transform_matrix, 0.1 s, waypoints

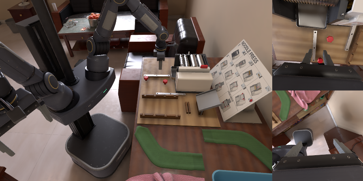R 363 -406 394, 0 0 -100, 0 -100 0, 110. L 391 389 117, 0 0 -100, 42 -91 0, 38. Base. Camera 766 -461 786, -41 59 -69, 85 52 -6
right matrix: 1.000 0.000 -0.003 0.363 0.000 -1.000 0.001 -0.406 -0.003 -0.001 -1.000 0.394; gripper: 0.110
left matrix: 0.905 0.425 0.001 0.391 0.425 -0.905 0.000 0.389 0.001 0.000 -1.000 0.117; gripper: 0.038
base: 0.000 0.000 0.000

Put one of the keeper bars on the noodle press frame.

right matrix: 1.000 0.000 -0.001 0.363 0.000 -1.000 0.001 -0.406 -0.001 -0.001 -1.000 0.394
left matrix: 0.900 0.437 0.000 0.348 0.437 -0.900 0.000 0.385 0.000 0.000 -1.000 0.053
base: 0.000 0.000 -0.001
